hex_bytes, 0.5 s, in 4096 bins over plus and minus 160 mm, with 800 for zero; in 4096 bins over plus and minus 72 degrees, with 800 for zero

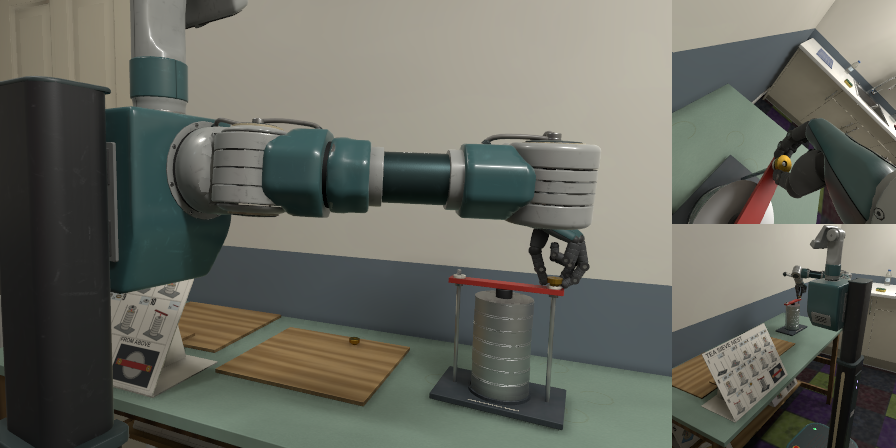R 398 172 827, -1 100 2, 94 1 -33, 15, tips 13 30 124, 24 57 125, 7 63 125, -10 40 59, -21 40 54. Base. Camera 416, 0 10 100, 100 -2 0

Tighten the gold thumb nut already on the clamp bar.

7F97FC7F77FE80C94EFEC7FF7A48348138398168058338248018087EE7FA80C7F6800800800
